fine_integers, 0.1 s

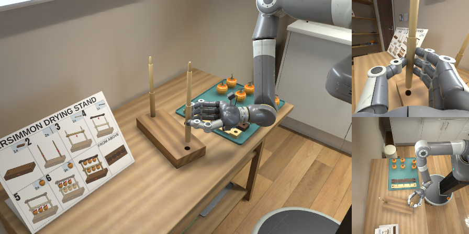R 484 378 990, 54 84 -1, 84 -54 0, 16, tips 0 -21 176, 30 19 178, 0 19 178, -30 18 178. Camera -125 995 1622, 61 -54 -58, -66 -75 1
48371,37798,99031,-16262,-8797,-16122,1610,0,-2083,17555,3034,1899,17815,0,1857,17762,-3034,1819,17806

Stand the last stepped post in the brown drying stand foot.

48273,37761,97391,-16182,-8852,-16232,141,0,-498,16989,3034,1037,17543,0,1074,17477,-3034,951,17528
